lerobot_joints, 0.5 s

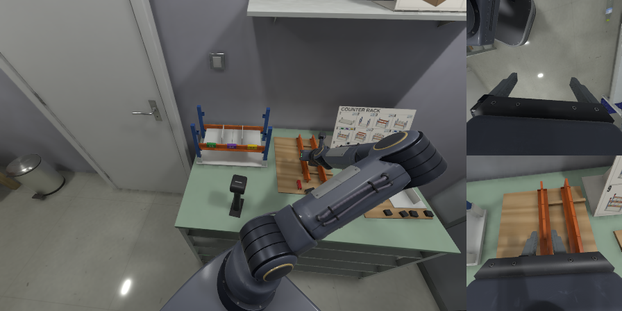R joints -60 -39 -130 100 -13 -4 145, 195 -737 72, 45 -54 -71, -77 -64 0, 28. L joints 43 -29 -22 123 -21 67 -39, 89 440 253, 0 0 -100, -34 94 0, 110. Torso joints 414. Base. Head -45 48. Camera 25 -57 742, 47 -47 -75, -71 -71 0
{"right_j1.pos": -59.9, "right_j2.pos": -39.1, "right_j3.pos": -130.4, "right_j4.pos": 100.1, "right_j5.pos": -12.6, "right_j6.pos": -4.3, "right_j7.pos": 144.5, "right_grip.pos": 25, "left_j1.pos": 42.8, "left_j2.pos": -29.4, "left_j3.pos": -21.9, "left_j4.pos": 123.2, "left_j5.pos": -20.7, "left_j6.pos": 67.1, "left_j7.pos": -38.8, "left_grip.pos": 100, "t1.pos": 413.6, "forward.pos": 0.0, "left.pos": 0.0, "turn_left.pos": 0.0, "pan.pos": -45.1, "tilt.pos": 48.3}

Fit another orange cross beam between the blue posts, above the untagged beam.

{"right_j1.pos": -66.6, "right_j2.pos": -43.5, "right_j3.pos": -135.4, "right_j4.pos": 94.0, "right_j5.pos": -11.5, "right_j6.pos": -4.5, "right_j7.pos": 143.2, "right_grip.pos": 0, "left_j1.pos": 42.8, "left_j2.pos": -29.4, "left_j3.pos": -21.9, "left_j4.pos": 123.2, "left_j5.pos": -20.7, "left_j6.pos": 67.1, "left_j7.pos": -38.8, "left_grip.pos": 100, "t1.pos": 413.6, "forward.pos": 0.0, "left.pos": 0.0, "turn_left.pos": 0.0, "pan.pos": -44.9, "tilt.pos": 48.3}
